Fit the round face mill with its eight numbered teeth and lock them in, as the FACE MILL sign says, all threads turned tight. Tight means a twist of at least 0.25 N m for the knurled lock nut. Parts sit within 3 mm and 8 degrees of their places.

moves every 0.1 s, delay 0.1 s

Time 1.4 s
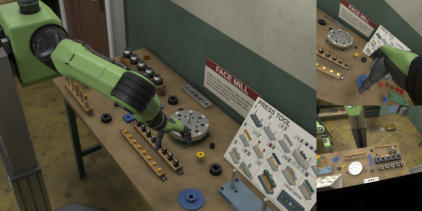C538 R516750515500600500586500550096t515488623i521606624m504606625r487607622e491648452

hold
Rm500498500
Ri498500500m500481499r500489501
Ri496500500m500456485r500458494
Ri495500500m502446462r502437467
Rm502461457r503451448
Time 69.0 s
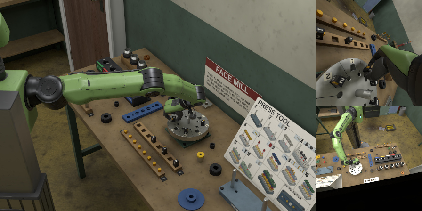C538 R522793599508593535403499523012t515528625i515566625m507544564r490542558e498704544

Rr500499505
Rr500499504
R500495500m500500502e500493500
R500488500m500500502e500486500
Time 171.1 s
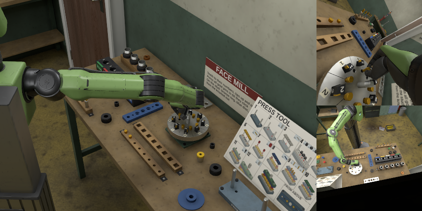C538 R529789602516594531428490569001t515536623i516559625m506545562r490543556e499703533

R499504499500503500500
R499504500
R500503500500502499500
hold
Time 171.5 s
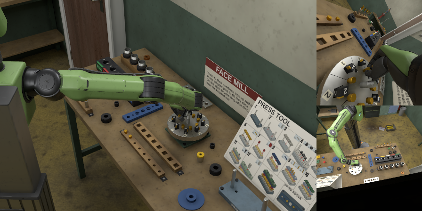C538 R529791602518594530431490571001t515536623i516559625m506545562r490543556e499704532

hold
R499500500
hold
Rt502517494i503484495m500500501
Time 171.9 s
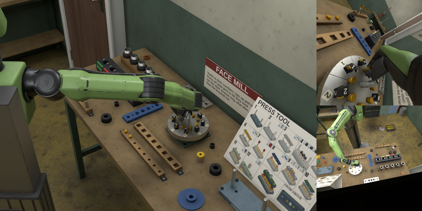C538 R529791602518594530431490572001t515536623i516559625m506545562r490543556e499704532

R500503499501501500500t503526488i505475489
R500506499501503499500t503528487i505474488
R500507499500504499500t503528487i505472487
R500507498
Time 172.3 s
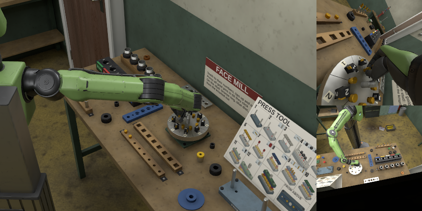C538 R529792602520593530433490573000t514538623i516560625m506545563r490543556e499704531

R501507498500502500500t505526488
hold
R501504498
hold
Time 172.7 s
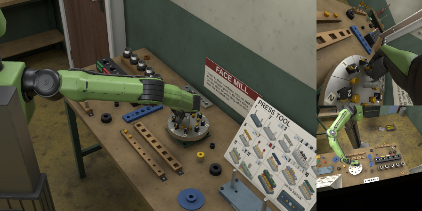C538 R529793602520593530434490575000t513538623i517560625m506545563r490543556e499705531

hold
R500502500t505520492i503478491
R500500501500499500500t502507498i501492498
Rt500499500i500501500
Rt499498500i499502500
